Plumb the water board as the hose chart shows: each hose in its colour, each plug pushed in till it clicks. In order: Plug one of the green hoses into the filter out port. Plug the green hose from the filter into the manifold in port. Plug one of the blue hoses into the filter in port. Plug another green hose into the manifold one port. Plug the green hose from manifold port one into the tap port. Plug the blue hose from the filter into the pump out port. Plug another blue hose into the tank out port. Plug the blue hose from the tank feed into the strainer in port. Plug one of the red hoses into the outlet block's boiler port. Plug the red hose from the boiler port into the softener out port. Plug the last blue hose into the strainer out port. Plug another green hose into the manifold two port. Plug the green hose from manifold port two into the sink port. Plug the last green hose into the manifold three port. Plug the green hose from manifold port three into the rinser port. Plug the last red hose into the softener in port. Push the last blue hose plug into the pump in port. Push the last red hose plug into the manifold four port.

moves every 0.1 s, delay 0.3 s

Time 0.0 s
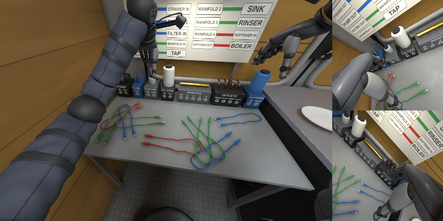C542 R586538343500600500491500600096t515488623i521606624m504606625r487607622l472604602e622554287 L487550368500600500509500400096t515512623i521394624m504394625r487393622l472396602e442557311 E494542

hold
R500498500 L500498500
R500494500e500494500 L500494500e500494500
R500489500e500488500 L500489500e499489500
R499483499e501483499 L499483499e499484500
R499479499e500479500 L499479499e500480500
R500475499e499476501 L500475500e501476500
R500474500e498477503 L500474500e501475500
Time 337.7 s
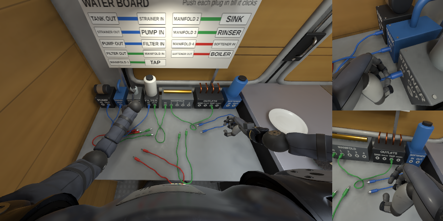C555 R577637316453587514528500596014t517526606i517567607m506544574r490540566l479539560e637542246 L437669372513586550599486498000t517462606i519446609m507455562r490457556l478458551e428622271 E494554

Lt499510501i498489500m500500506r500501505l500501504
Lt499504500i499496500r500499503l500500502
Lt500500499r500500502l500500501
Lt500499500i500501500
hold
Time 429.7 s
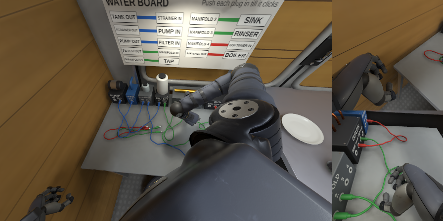C555 R541658347508585551589517457014t517527606i517567607m506543575r490540566l478539559e578572342 L401640248522587545590500457014t517473606i517433608m507457575r490460566l478461559e439610140 E457554

R497505466495522495500
R498503476496516497500
R499502487497509499500
hold
hold
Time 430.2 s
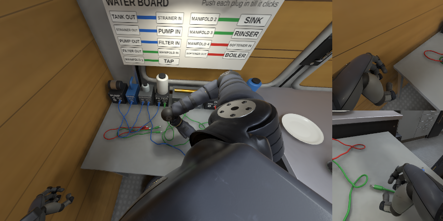C555 R540661323540586530559501419014t517527606i517567607m506543575r490540566l478539559e568582343 L401640248522587545590500457014t517473606i517433608m507457575r490460566l478461559e439610140 E457554

hold
R508508503500496500500
R516517505500491500500
R520523505500489500500
R519525505500490500500
R514523503500493500500
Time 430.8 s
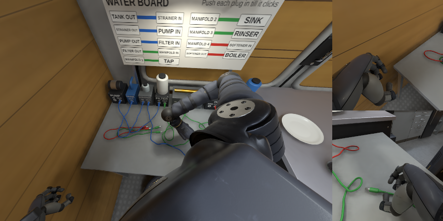C555 R542664323540587530560500420014t517527606i517567607m506543575r490540566l478539559e569583343 L401640248522587545590500457014t517473606i517433608m507457575r490460566l478461559e439610140 E457554

R506520501
R502517501500499500500
R500514500
R500508500
R500503500
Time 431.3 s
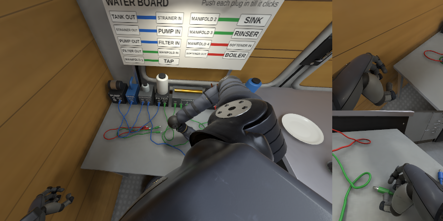C555 R549676325536587535570500429014t517527606i517567607m506543575r490540566l478539559e569587341 L401640248522587545590500457014t517473606i517433608m507457575r490460566l478461559e439610140 E457554

Rt500504500i500496500
hold
Rt499504501i500496501
Rt499503501i500496501
Ri500496501
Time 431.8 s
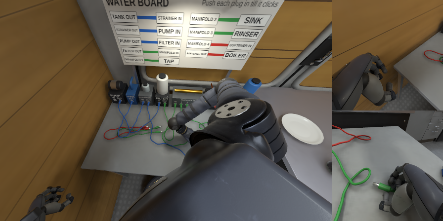C555 R549679325536587535570500429011t518528606i518565607m506543575r490540566l478539559e568588341 L401640248522587545590500457014t517473606i517433608m507457575r490460566l478461559e439610140 E457554

Rt499503500i500495500
Rt499503500i500495500
Rt499499500i500499500
Rt500503498i501496498m500500499r500500499
R500500500t500507496i501493496m500500497r500500497l501501498
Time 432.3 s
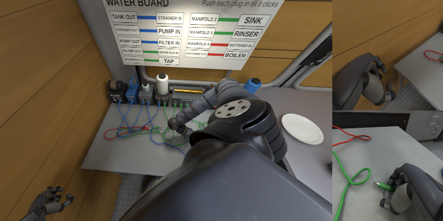C555 R549679325536587535570500429005t518532606i518560608m506543574r490540566l478539559e568588341 L401640248522587545590500457014t517473606i517433608m507457575r490460566l478461559e439610140 E457554

R500489500t500512494i502489494
R501476501500499500500t500511495m500500497r500500497l501501497
R504466503500497500500t500506498i501493497m500500497r500500497
R509462505499495499500i501494498m500500497r500500497l500500498
R520467513498488498500m500500497r500500497l500500498
